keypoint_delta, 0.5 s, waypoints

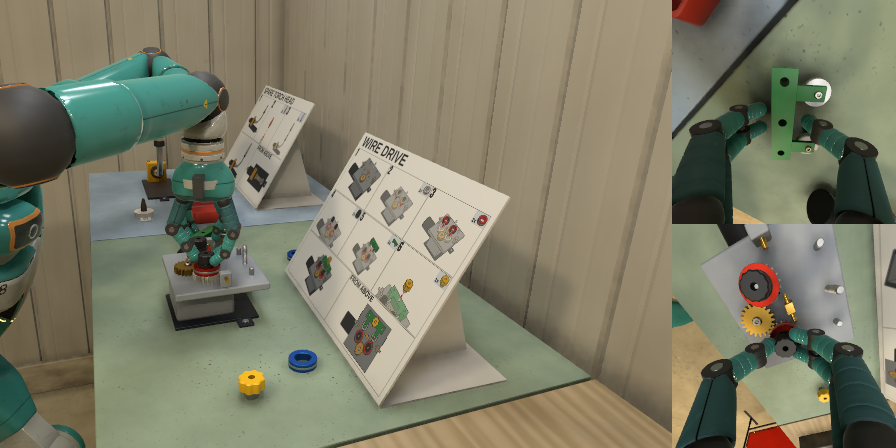R -185 334 791, -1 100 0, 100 1 4, 14, tips 0 -16 144, 12 14 146, -12 16 146. L -261 421 1109, 0 100 0, 93 0 -36, 38, tips 0 28 145, 12 -27 146, -12 -27 147. Base. Camera 444, 1 33 94, 100 -4 0

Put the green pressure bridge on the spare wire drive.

R502500499518500511482500484t500521489i500484493m500482492 L500500500496499501505500498t500500500i500500500m500500500 B500500500
